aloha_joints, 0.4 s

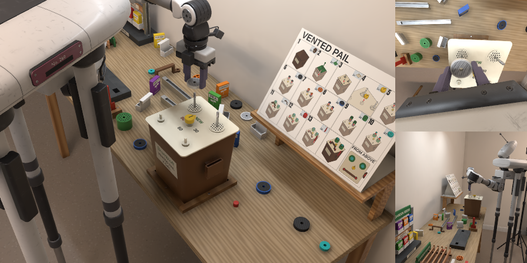R joints -27 106 71 131 65 93 82, 481 -224 341, -1 0 -100, -17 -99 0, 48. Torso joints 678. Base. Camera -512 -776 1117, 67 36 -65, 49 -87 1
[-0.473, 1.844, 1.231, 2.292, 1.136, 1.632, 1.429, 0.43, 0.678, 0.000, 0.000, 0.000]

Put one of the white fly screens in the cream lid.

[-0.463, 1.830, 1.266, 2.307, 1.167, 1.609, 1.418, 0.41, 0.678, 0.000, 0.000, 0.000]
